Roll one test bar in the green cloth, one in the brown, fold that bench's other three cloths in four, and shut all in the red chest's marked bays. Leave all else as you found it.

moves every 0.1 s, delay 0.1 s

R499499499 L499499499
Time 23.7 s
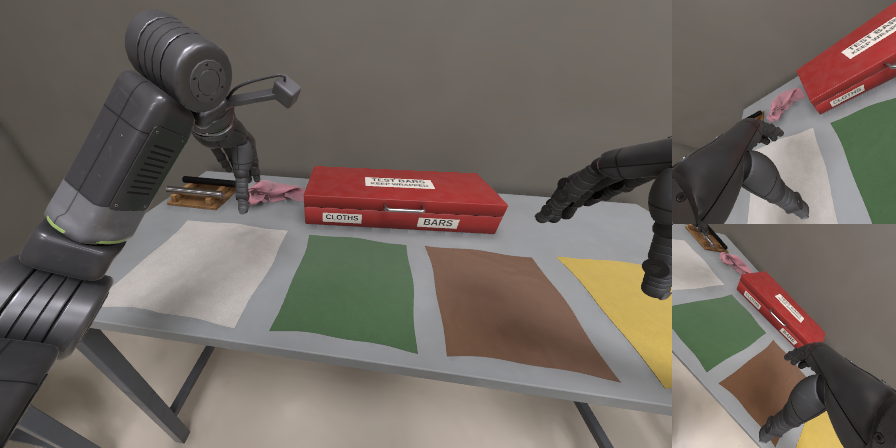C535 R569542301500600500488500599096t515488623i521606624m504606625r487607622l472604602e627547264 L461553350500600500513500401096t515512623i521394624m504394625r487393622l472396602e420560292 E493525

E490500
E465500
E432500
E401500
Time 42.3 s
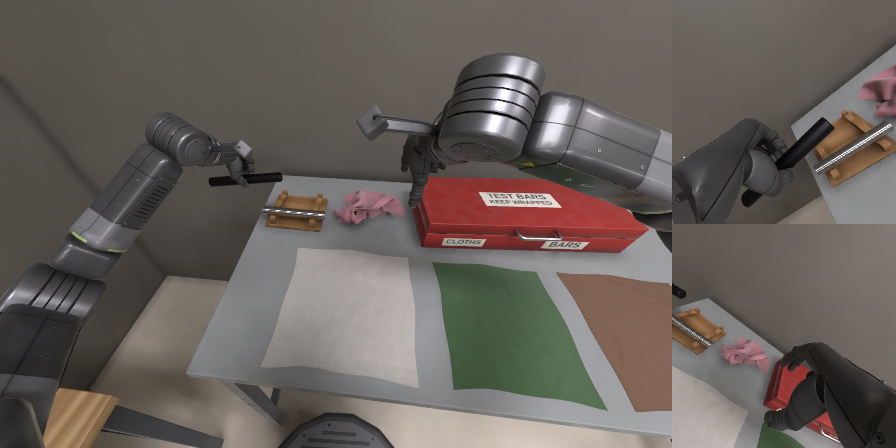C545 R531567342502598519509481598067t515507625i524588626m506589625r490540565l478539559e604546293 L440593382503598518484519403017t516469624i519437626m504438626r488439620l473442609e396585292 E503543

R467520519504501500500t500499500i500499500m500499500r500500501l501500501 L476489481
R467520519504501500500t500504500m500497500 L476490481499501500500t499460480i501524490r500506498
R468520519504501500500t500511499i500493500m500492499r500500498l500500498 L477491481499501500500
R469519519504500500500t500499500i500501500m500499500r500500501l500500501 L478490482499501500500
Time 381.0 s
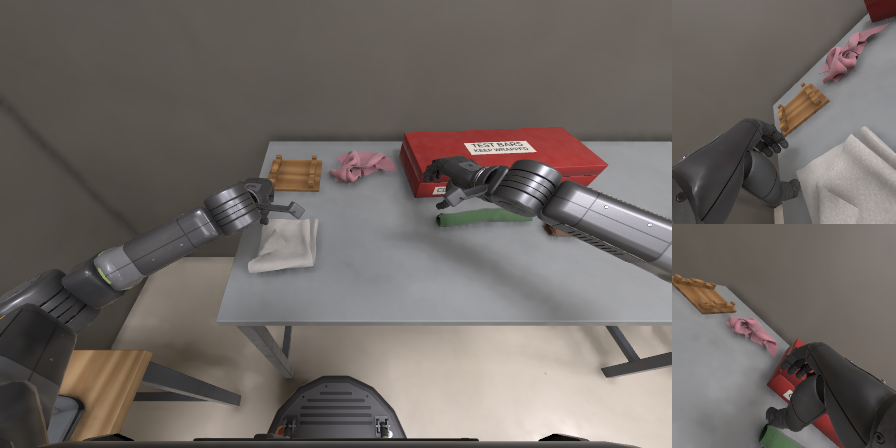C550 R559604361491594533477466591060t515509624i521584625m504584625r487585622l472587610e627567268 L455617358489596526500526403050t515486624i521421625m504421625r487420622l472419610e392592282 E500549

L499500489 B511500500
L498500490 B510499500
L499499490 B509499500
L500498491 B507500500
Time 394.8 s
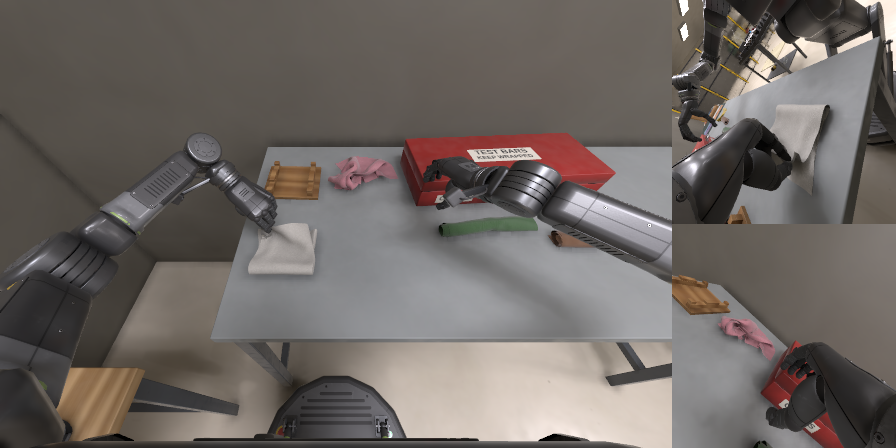C550 R559604361491594533477466591060t515509624i521584625m504584625r487585622l472587610e627567269 L454626349521597509424511564000t514457622i518448623m507455563r490457556l478458551e398583294 E500549

L500504498501508500500t506467480e505497505
L499502499t505476487i505523487m500500502r500500502l501501501
Lt503495498i501505498m500503504r500503503l501501503
L497499501t502510502i499491502m500503507r500501505l500502504
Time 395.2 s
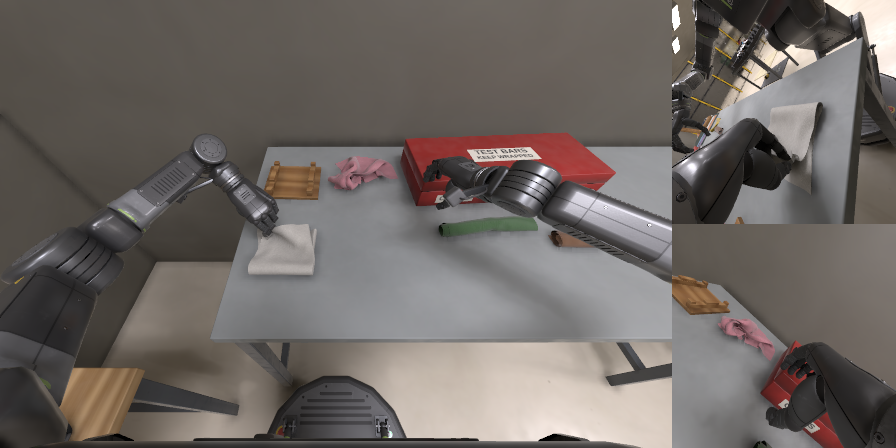C550 R559604361491594533477466591060t515509624i521584625m504584625r487585622l472587610e627567269 L454627349522597508429510570000t513457622i517448623m507455565r490458558l478459552e400582295 E500549

L496499502t502510503i499491503m500500508r500501504l500501503
L496499503t502516502i498486502l501502503
L496499503t500507501i499495501m500499503r500500502l501501503
L495498504t500507500i499494500r500500502
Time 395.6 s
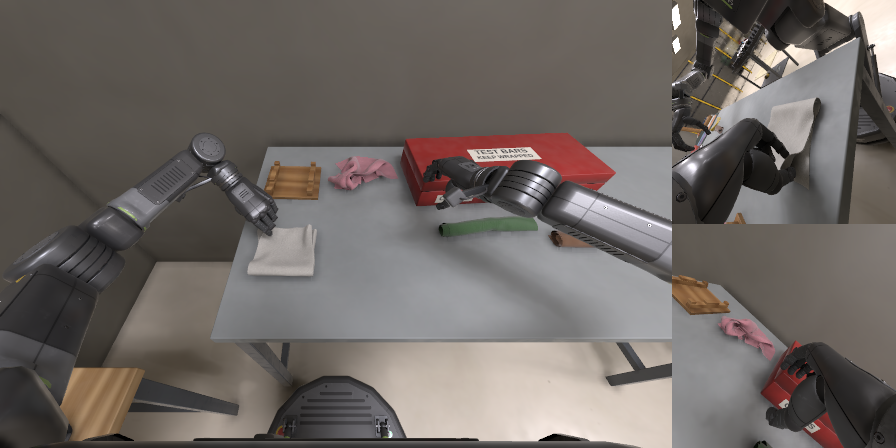C550 R559604361491594533477466591060t515509624i521584625m504584625r487585622l472587610e627567269 L453627350522597508429510570009t515470625i516436626m507456573r490460562l479461557e401582296 E500549

L494497505t500501500i500499500r500500502l500500502
L493497506t500505500i500494500r500500502
L494496505t500501500i500499500r500500502
L496491502499497500500t500506500i500494500
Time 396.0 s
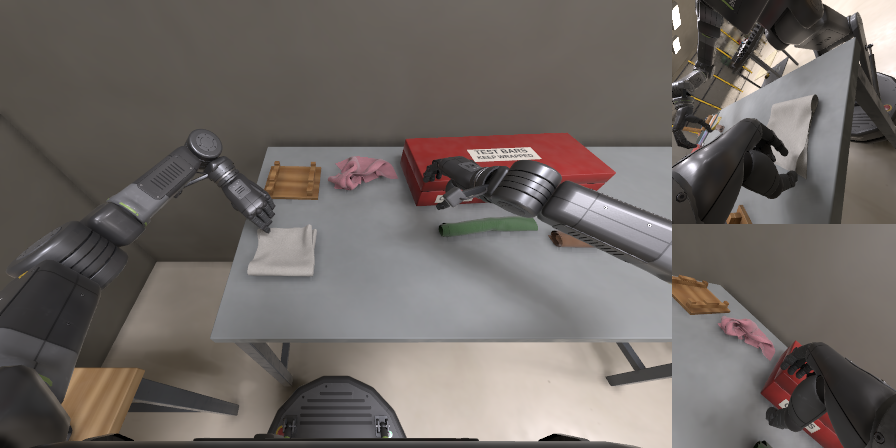C550 R559604361491594533477466591060t515509624i521584625m504584625r487585622l472587610e627567269 L450627353522597508429510570015t515474624i515432626m507457574r490460565l479461559e402581297 E500549

L498486501498493500500t500501500i500499500
L498482500498488500500t500505500i500495500
L499480499498485499500t500501500i500499500
L499482499498487499500t500503500i500497500
